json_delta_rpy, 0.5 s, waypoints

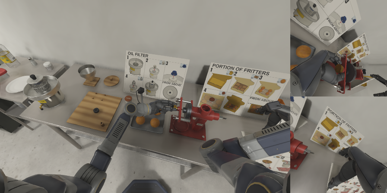R 358 -477 1071, 0 0 -100, 91 -42 0, 96, tips 15 -12 123, 21 106 124, 4 106 125, -13 107 122, -28 104 102. L 483 -152 992, -25 -97 1, -83 22 51, 31, tips 16 -24 124, 24 -69 125, 6 -70 125, -9 -41 62, -22 -39 57. Base. Head 0 50. Camera 110 -1 1527, 64 0 -77, 0 -100 0

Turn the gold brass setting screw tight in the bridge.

{"right": {"position": {"x": 0.1, "y": -0.1, "z": 0.0}, "thumb": {"thumb_x": -0.1, "thumb_y": 0.0, "thumb_z": 0.0}}, "left": {"position": {"x": 2.6, "y": 0.7, "z": -3.3}, "rotation": {"roll": 22.1, "pitch": 54.9, "yaw": 11.7}, "grip": 0.30, "thumb": {"thumb_x": -0.7, "thumb_y": -1.8, "thumb_z": 0.0}, "index": {"index_x": 0.0, "index_y": 1.9, "index_z": 0.3}, "middle": {"middle_x": 0.2, "middle_y": 2.5, "middle_z": 0.0}, "ring": {"ring_x": -1.0, "ring_y": 0.0, "ring_z": 3.8}, "little": {"little_x": 0.1, "little_y": -0.1, "little_z": 1.2}}, "base": {"forward": 0.5, "left": -0.3, "turn_left": 0.0}, "head": {"pan": 0.2, "tilt": 0.0}}
